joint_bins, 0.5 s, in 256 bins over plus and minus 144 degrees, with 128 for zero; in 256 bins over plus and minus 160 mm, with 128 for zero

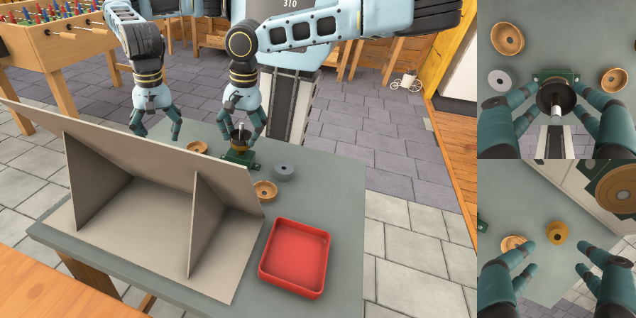R joints 88 39 -91 97 -92 88 -73, 490 -146 82, 0 0 -100, 65 -76 0, 56, tips 19 -36 132, 19 36 131, -19 36 131, -19 -36 131. L joints 108 24 -110 109 -78 74 -5, 404 41 93, 0 0 -100, 10 -100 0, 46, tips 19 30 131, 19 -33 131, -19 -31 131, -19 33 131. Torso joints 656. Base. Camera 900 278 458, -70 -34 -63, -46 89 3

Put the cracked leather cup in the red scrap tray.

128 128 128 128 128 128 128 128 128 128 128 128 128 128 128 128 128 128 128 128 128 128 128 128 128 128 128 62 128 123 127 128 139 126 128 137 126 128 117 126 128 128 128 128
